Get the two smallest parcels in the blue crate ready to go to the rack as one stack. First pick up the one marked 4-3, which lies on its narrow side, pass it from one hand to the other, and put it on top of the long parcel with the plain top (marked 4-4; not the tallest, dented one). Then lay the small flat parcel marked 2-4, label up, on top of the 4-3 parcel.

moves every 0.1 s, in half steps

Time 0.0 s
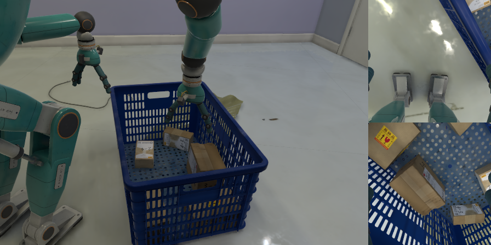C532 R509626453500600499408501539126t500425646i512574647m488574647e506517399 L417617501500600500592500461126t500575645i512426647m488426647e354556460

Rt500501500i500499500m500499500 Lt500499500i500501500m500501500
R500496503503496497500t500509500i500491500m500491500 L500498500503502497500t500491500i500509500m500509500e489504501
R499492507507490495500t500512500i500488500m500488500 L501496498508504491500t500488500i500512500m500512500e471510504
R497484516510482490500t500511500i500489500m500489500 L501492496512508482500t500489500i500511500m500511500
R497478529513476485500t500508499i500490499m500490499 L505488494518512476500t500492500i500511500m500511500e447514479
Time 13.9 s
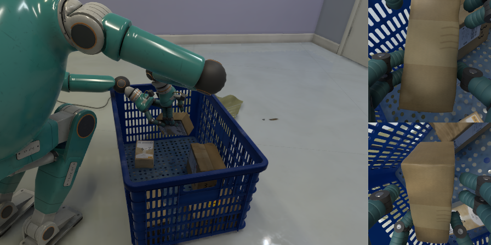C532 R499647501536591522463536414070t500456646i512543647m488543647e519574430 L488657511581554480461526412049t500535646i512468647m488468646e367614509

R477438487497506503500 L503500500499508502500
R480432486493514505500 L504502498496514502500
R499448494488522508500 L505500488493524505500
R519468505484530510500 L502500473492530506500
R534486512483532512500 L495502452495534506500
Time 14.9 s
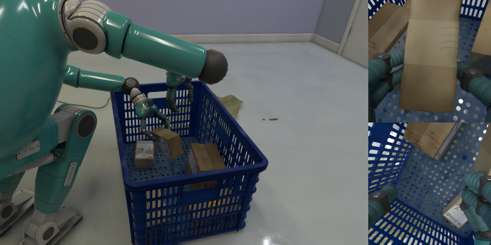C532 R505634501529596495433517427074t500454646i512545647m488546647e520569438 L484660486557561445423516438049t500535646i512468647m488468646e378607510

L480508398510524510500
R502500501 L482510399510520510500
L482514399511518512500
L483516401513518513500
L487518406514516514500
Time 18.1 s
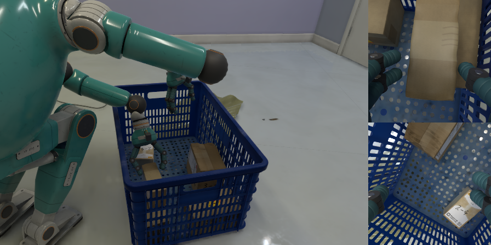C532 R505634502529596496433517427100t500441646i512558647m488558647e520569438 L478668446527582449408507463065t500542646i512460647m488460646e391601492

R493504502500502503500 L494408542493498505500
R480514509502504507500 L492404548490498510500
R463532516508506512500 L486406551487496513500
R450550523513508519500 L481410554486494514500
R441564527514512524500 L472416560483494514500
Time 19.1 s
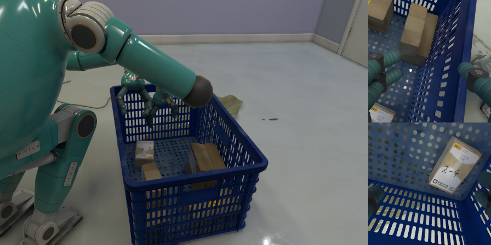C532 R483660511497599511416503446106t500438646i512561647m488561647e511589436 L459629477513569428415470456065t500542646i512460647m488460646e377602520

R464568509513526521500 L423500568474492525500
R465562505512528520500 L429504564475492524500
R465554505512528517500e462546471 L443504554479494519500
R465548502513530516500 L458500541484496516500
R463540501511530515500 L477498525490498510500
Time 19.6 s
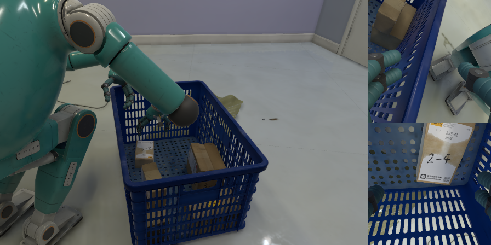C532 R473676513483595525405492469106t500438646i512561647m488561647e502602429 L441628492507554416426446459065t500542646i512460647m488460646e364606527

R464530499511528512500 L491500511
R469522500509524508500
R477514499506518505500
R486506501505510504500
R493502499
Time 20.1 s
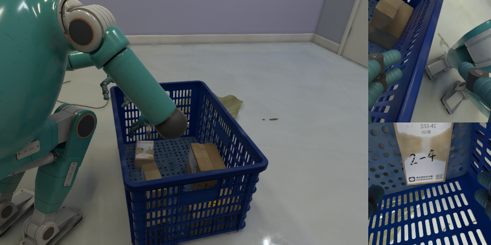C532 R466681513482592535402486486106t500438646i512561647m488561647e494608423 L440628493506553415427445460065t500542646i512460647m488460646e364606527

hold
R500500500500500500500
hold
R499510502
R496530502
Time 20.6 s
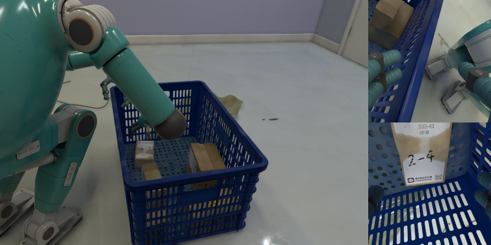C532 R465683513482592536402486487106t500438646i512561647m488561647e494608423 L440628493506553415427445460065t500542646i512460647m488460646e364606527

R495554503t500505500i500496500m500496500
R493578502500498500500
R493586502i500496500
R497576500i500496500m500496500
R498558499t500501500i500496500m500496500
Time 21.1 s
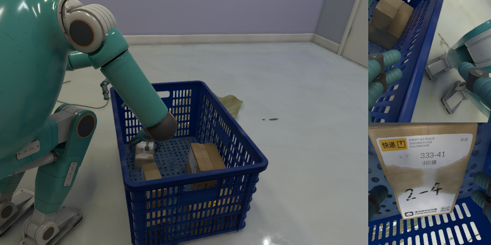C532 R464702514481592535402485486097t500443646i512556647m488556647e487614428 L440628493506553415427445460065t500542646i512460647m488460646e364606527

R498544499t500502500i500496500
R499528502t500503500i500496500m500496500
R500512500i500496500m500496500
Rt500503500i500496500m500496500
Rt500503500i500495500m500496500
Rt500503500i500495500m500496500
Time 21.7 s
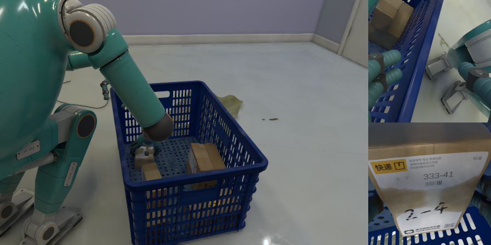C532 R464707514481592536402486486088t500446646i512551647m488551647e485615431 L440628493506553415427445460065t500542646i512460647m488460646e364606527

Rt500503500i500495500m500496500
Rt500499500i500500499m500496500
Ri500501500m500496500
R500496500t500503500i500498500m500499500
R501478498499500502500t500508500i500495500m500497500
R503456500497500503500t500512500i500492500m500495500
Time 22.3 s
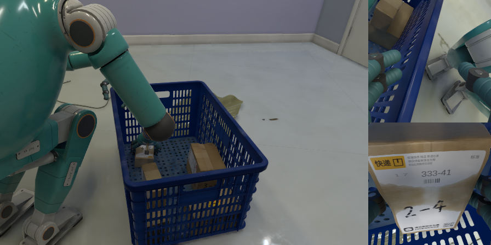C532 R464705514481592535402485486083t500447646i512548646m488547647e486615430 L440628493506553415427445460065t500542646i512460647m488460646e364606527

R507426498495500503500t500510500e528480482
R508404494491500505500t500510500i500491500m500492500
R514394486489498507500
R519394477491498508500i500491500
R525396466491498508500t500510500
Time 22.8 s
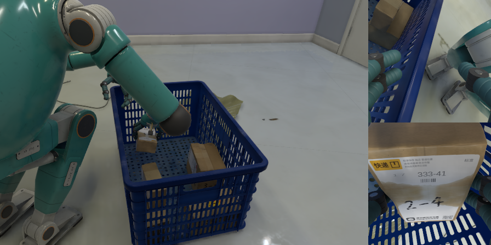C532 R467678509476593527403479487079t500450646i512546647m488546647e497606425 L440628493506553415427445460065t500542646i512460647m488460646e364606527

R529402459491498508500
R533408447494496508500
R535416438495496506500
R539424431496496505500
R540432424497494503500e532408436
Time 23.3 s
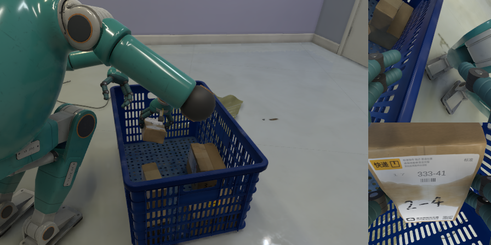C532 R476655493471593521405473485079t500450646i512546647m488546647e511585413 L440628493506553415427445460065t500542646i512460647m488460646e364606527

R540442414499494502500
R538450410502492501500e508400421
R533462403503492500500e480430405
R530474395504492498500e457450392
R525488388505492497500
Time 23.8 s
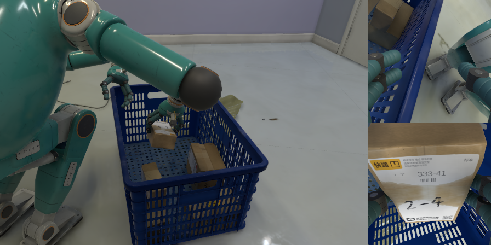C532 R485644468469593521406473477079t500450646i512546647m488546647e510563389 L440628493506553415427445460065t500542646i512460647m488460646e364606527

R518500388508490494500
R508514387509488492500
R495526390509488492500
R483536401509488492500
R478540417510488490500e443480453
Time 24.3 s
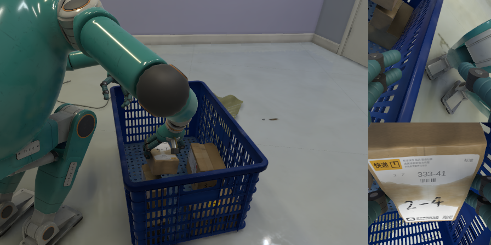C532 R484650440471592527408482465079t500450646i512546647m488546647e491554365 L440628493506553415427445460065t500542646i512460647m488460646e364606527

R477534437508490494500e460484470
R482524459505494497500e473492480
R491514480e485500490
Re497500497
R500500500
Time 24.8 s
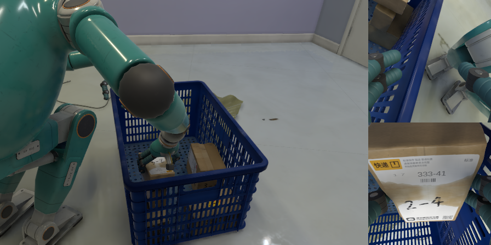C532 R481655433473592529409485461079t500450646i512546647m488546647e485552360 L440628493506553415427445460065t500542646i512460647m488460646e364605527

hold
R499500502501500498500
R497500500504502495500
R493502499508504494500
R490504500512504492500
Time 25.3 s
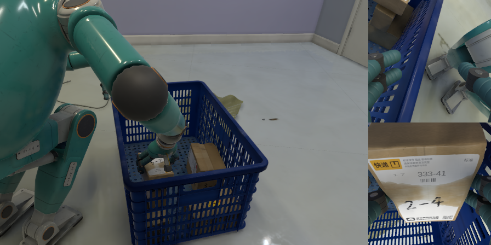C532 R480655433476591534408490462079t500450646i512546647m488546647e482553359 L440628493506553415427445460065t500542646i512460647m488460646e364605527

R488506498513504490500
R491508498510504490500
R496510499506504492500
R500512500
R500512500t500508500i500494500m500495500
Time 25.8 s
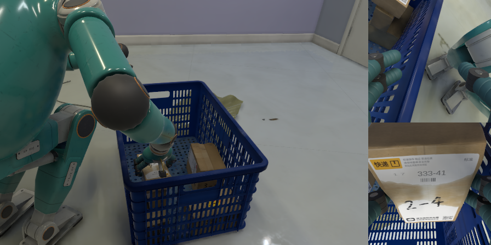C532 R479658433483590541406498465079t500450646i512546647m488546647e475556355 L440628493506553415427445460065t500542646i512460647m488460646e364605527

R500508500t500503500i500498500m500498500
R500502500t500499500i500501500m500501500
Rt500498500i500502500m500502500
Rt500497500i500503500m500504500
Rt500496500i500504500m500505500
Rt500495500i500507500m500506500
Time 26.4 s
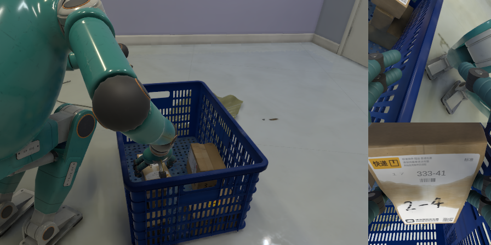C532 R479658433483590541406498465086t500446646i512549647m488550647e475556355 L440628493506553415427445460065t500542646i512460647m488460646e364605527

Rt500498500
hold
Ri500501500
R501488498m500501500
R501468498
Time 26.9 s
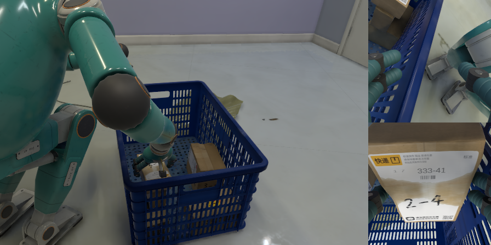C532 R479657433483590541406498465093t500444646i512554647m488554647e475555355 L440628493506553415427445460065t500542646i512460647m488460646e364605527

R503442503
R507418511e502436494
R520414529e513448503
R535428555
R544446573
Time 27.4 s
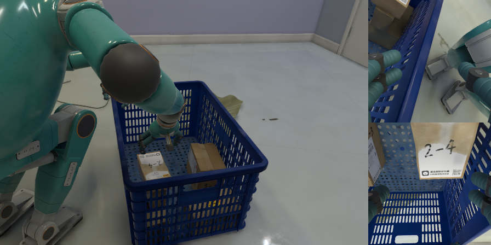C532 R484637441482590540407498465093t500444646i512554647m488554647e479543356 L440628493506553415427445460065t500542646i512460647m488460646e364606527

R544458578503500500500
R539466566
R529474547
R517484527
R507494511
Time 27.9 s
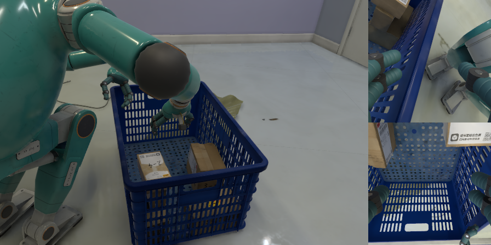C532 R492631454482590541407498464093t500444646i512554647m488554647e491545364 L440628493506553415427445460065t500542646i512460647m488460646e364606527

hold
hold
hold
hold
hold
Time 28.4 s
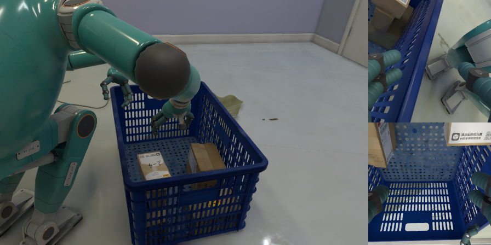C532 R492631455483590541407498464093t500444646i512554647m488554647e491545364 L440628493506553415427445460065t500542646i512460647m488460646e364606527

hold
hold
hold
hold
hold
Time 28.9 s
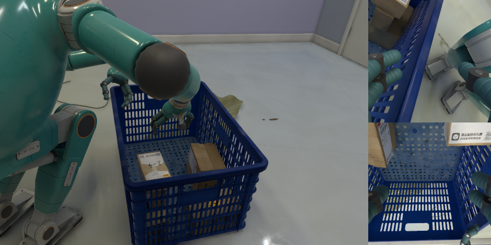C532 R492631454483590541407498464093t500444646i512554647m488554647e491545364 L440628493506553415427445460065t500542646i512460647m488460646e364606527

done
